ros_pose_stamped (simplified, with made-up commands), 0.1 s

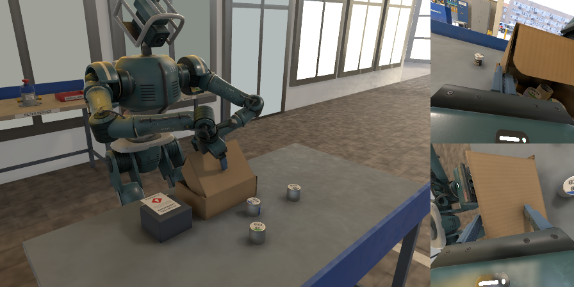R 482 -13 163, -30 47 -83, 94 -1 -34, 91. L 453 104 113, 100 2 -4, 2 -100 2, 2. Base. Camera 1256 -673 596, -71 61 -35, 65 76 0
right_pose: {position: {x: 0.4823, y: -0.0134, z: 0.1629}, orientation: {x: -0.709, y: -0.643, z: -0.048, w: 0.285}}
right_gripper: {position: 0.0905}
left_pose: {position: {x: 0.4531, y: 0.1040, z: 0.1131}, orientation: {x: 0.721, y: 0.012, z: 0.693, w: 0.001}}
left_gripper: {position: 0.0024}
base: {forward: 0.0000, left: 0.0000, turn_left: 0.000}

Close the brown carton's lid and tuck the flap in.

right_pose: {position: {x: 0.4840, y: -0.0135, z: 0.1603}, orientation: {x: -0.711, y: -0.642, z: -0.049, w: 0.283}}
right_gripper: {position: 0.0899}
left_pose: {position: {x: 0.4524, y: 0.1037, z: 0.1131}, orientation: {x: 0.721, y: 0.013, z: 0.693, w: 0.006}}
left_gripper: {position: 0.0035}
base: {forward: -0.0001, left: 0.0000, turn_left: 0.000}
